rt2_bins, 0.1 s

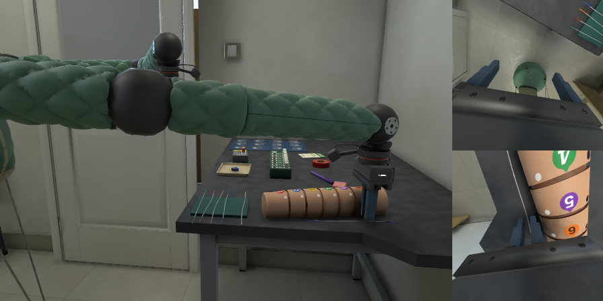R 1101 -168 803, 0 0 -100, 10 99 0, 13. L 616 179 989, 0 0 -100, 0 -100 0, 110. Camera 729 -882 1112, 6 98 -21, 100 -6 0

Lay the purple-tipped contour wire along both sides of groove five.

0 129 128 126 128 128 128 225 128 128 128 128 128 128 0
